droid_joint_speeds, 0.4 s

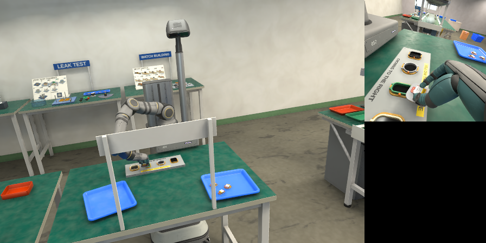R joints 68 64 45 74 -10 93 -89, 361 -189 58, -50 15 -85, 27 96 1, 7, tips 14 24 104, 13 51 106, 6 37 58. Torso joints 576. Base. Camera 1732 -243 777, -92 19 -34, 24 97 -9

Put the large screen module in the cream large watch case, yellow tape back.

[-0.01, 0.11, -0.10, -0.20, -0.27, 0.25, -0.44, 1.00, -0.004, 0.000, 0.000, 0.000, 0.000, 0.000, 0.000, 0.000, 0.000, 0.000, 0.000, 0.000, 0.000]
